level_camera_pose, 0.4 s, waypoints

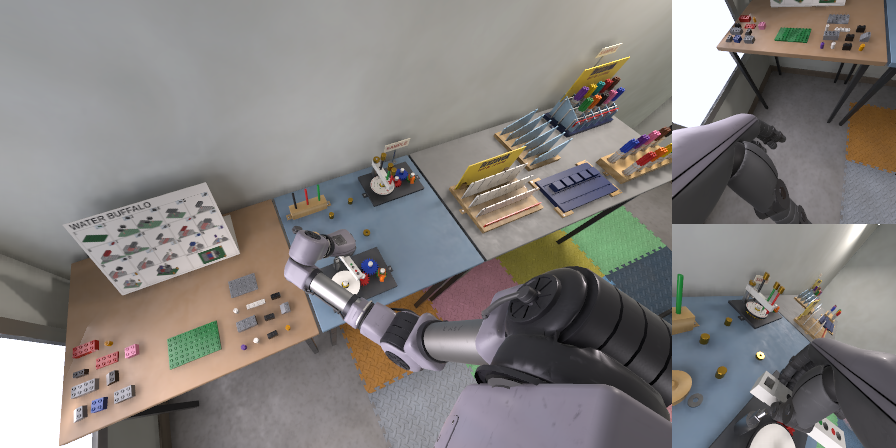R 11 818 375, 4 100 3, 81 -5 58, 17, tips 15 31 124, 22 63 125, 5 63 125, -12 43 56, -28 40 51. L -107 804 -346, 54 84 2, 78 -49 -38, 96, tips 15 12 123, 26 -105 124, 5 -106 125, -16 -106 122, -40 -102 103. Base. Head -53 60. Camera 975, 0 87 50, 100 0 0
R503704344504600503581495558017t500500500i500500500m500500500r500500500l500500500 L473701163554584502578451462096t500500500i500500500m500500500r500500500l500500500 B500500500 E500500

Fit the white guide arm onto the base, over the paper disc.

R503706337504600501592495538002t501512496i499493498m500494497
